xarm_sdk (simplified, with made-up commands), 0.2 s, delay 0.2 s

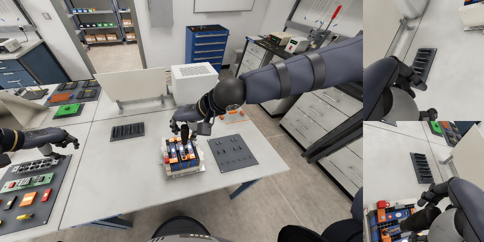R 404 -29 304, 0 -1 -100, 51 86 -1, 44, tips 14 17 125, 24 76 125, 6 76 126, -10 40 66, -21 39 60. L 389 401 243, 0 0 -100, -82 57 0, 19, tips 15 -23 125, 16 -70 125, 6 -43 74, -10 -40 66, -21 -39 59. Base. Camera 129 -3 673, 67 -4 -74, -5 -100 0
right.set_servo_cartesian([404.5, -28.7, 303.5, -179.7, 0.4, 149.0])
right.set_gripper_position(390)
right.move_thumb(14.4, 17.0, 124.8)
right.move_index(23.9, 76.1, 125.3)
right.move_middle(6.0, 75.9, 125.5)
right.move_ring(-9.8, 40.4, 65.6)
right.move_little(-21.4, 38.8, 59.5)
left.set_servo_cartesian([389.2, 401.0, 242.8, -179.8, 0.0, -125.1])
left.set_gripper_position(166)
left.move_thumb(15.3, -23.0, 124.6)
left.move_index(15.5, -70.2, 125.4)
left.move_middle(6.4, -43.2, 73.8)
left.move_ring(-9.8, -39.9, 66.0)
left.move_little(-21.0, -39.2, 59.4)
base.move(0.0, 0.0, 0.0)

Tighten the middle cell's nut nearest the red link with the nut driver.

right.set_servo_cartesian([405.8, -28.9, 304.1, -179.8, 0.2, 179.3])
right.set_gripper_position(393)
right.move_thumb(14.6, 16.6, 124.7)
right.move_index(23.9, 76.6, 125.3)
right.move_middle(6.0, 75.2, 125.5)
right.move_ring(-9.8, 40.5, 65.4)
right.move_little(-21.2, 38.8, 59.6)
left.set_servo_cartesian([389.6, 400.6, 242.7, -179.9, 0.1, -125.1])
left.set_gripper_position(165)
left.move_thumb(15.7, -23.3, 124.6)
left.move_index(15.4, -69.9, 125.4)
left.move_middle(6.4, -43.7, 73.9)
left.move_ring(-9.9, -39.8, 66.0)
left.move_little(-20.7, -39.2, 59.4)
base.move(0.1, 0.2, 0.0)
